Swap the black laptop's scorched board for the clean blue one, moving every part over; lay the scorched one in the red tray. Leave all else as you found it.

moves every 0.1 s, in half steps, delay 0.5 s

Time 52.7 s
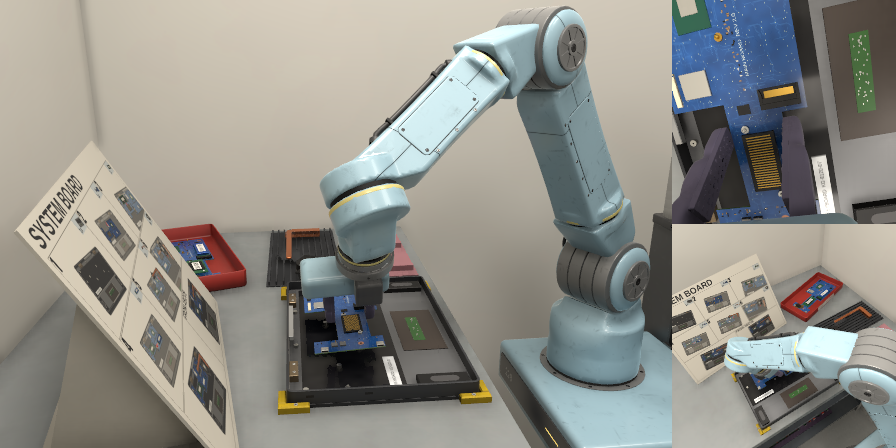C517 R506587430502589545599493508039e564503454

hold
hold
R500508500
R500514500
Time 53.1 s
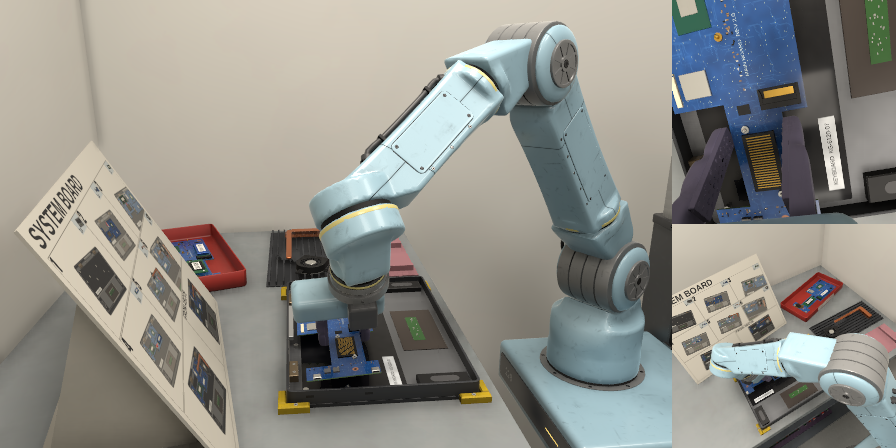C517 R504590423503589545599493508039e559508448

R497514499
R496510499
R491506499
R489502499
R494502500501500502500
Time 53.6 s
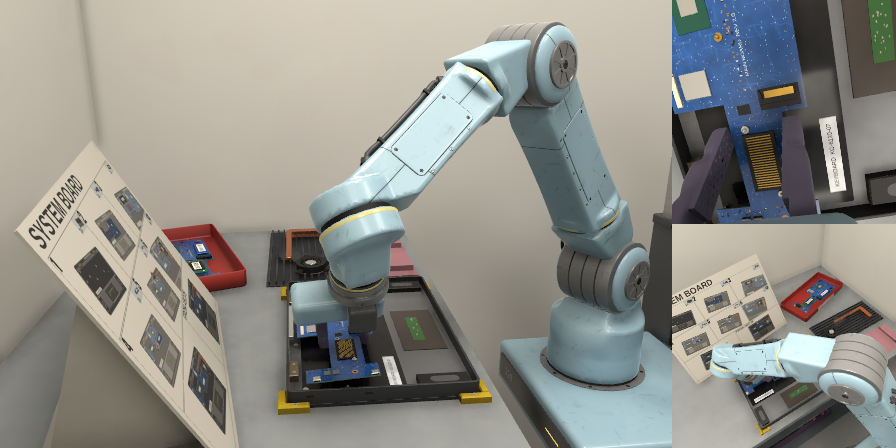C517 R504591423503590544599493508039e559508448

R498504501499500504500
R500504500500500506500
R500504500500500506500
R500504500500500506500
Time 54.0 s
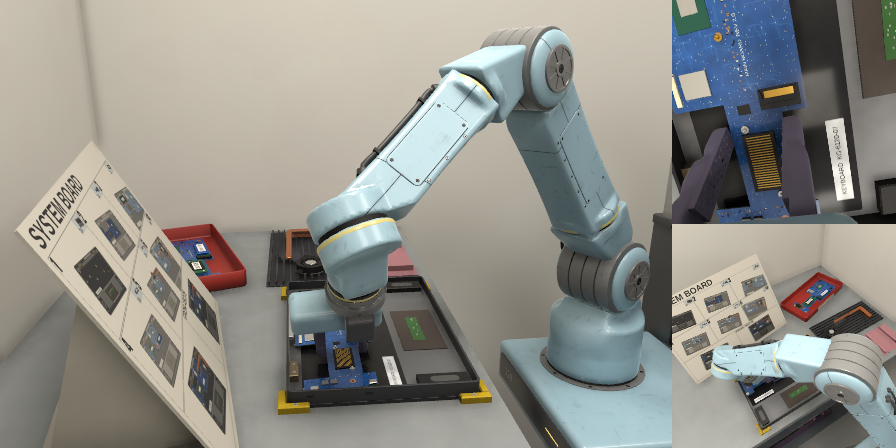C517 R503594422503589545599493508039e558510447

R500502500499500504500
R500502500
R500502500501500502500
R500502500501500502500
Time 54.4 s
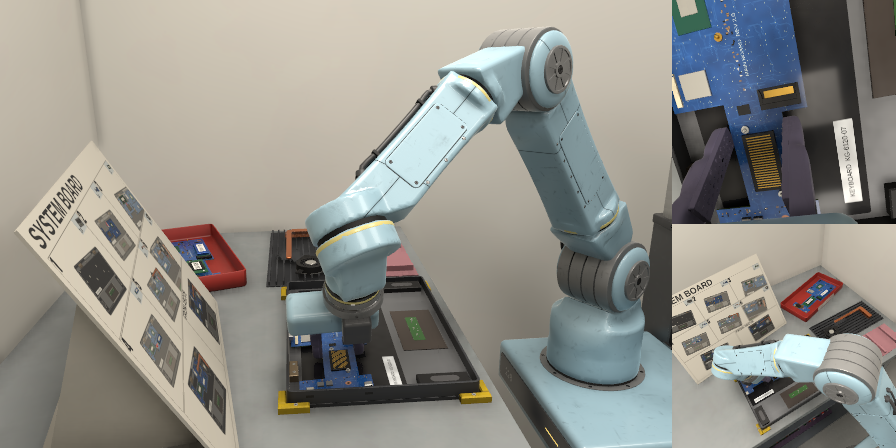C517 R502595422500590544600496508039e558509447

hold
hold
R500500500500500500510
hold
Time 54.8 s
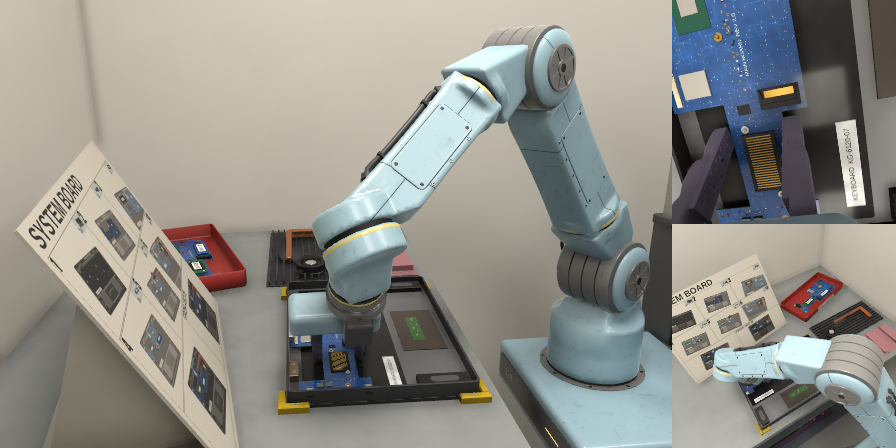C517 R502595422497590544600499509039e559509447

hold
hold
hold
hold
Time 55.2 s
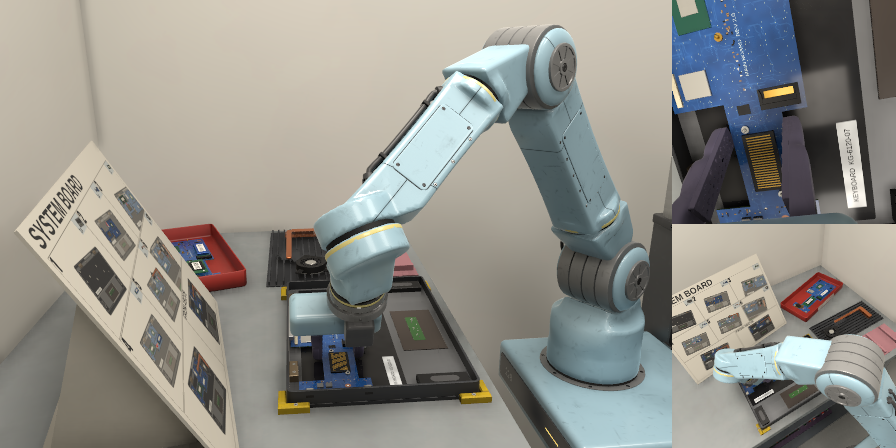C517 R502595422497590544600500508039e559509447

R502492499
R503482501
R501462504
R494450515502498499500
R477462545502496499500
R459482579503492501489
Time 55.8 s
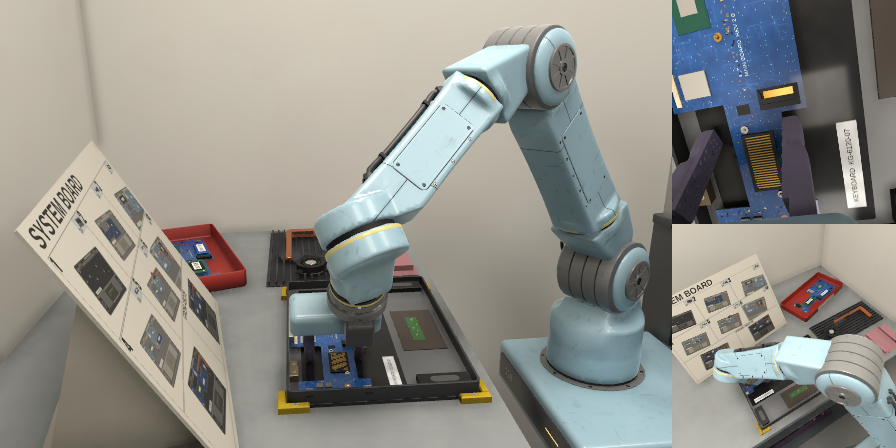C517 R502595422497590544600500508049e559509447

R450494597503490501500
R450498597503490501500
R449500595504490501500
R450500597504490501500
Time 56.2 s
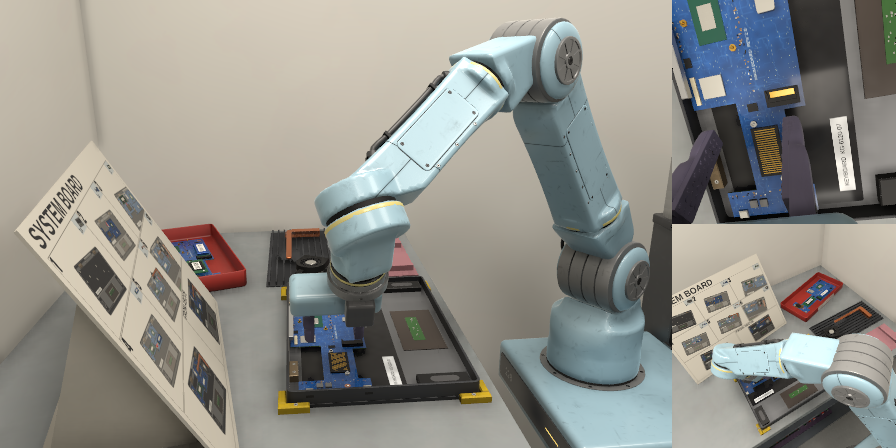C517 R502587425496589544600500510049e562506451

R451500594503490501500
R449500595503490501500
R444500592504492501500
R439500590504492501500
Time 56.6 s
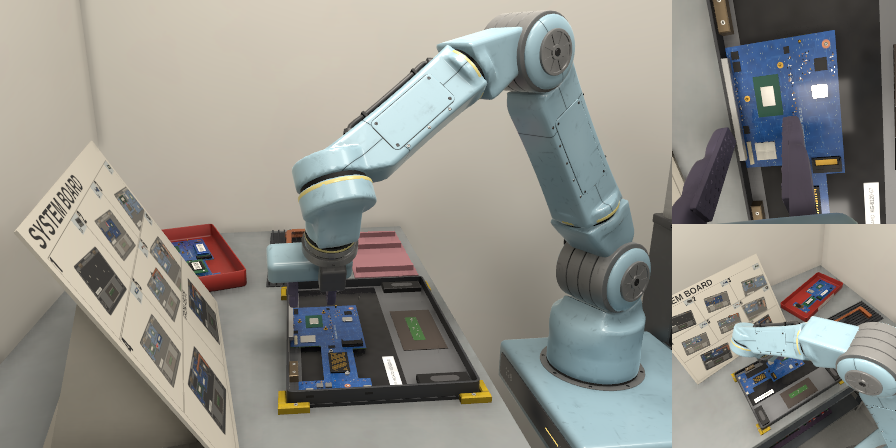C517 R492585443493589545599500516038e560504457

R433500583503490501500
R427498579503492501500
R421500572503492501500
R415502568503492501500
